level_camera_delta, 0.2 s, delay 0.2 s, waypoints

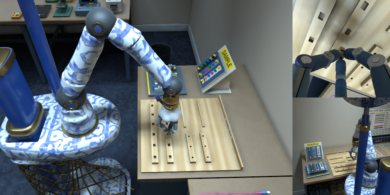R 91 863 663, 1 100 0, 100 -1 3, 9, tips 0 -11 146, 12 6 147, -11 6 147. Base. Camera 962, -1 71 70, 100 1 0

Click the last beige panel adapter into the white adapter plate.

R495489600500501501491t500505498i491496496m509496496 B500500500
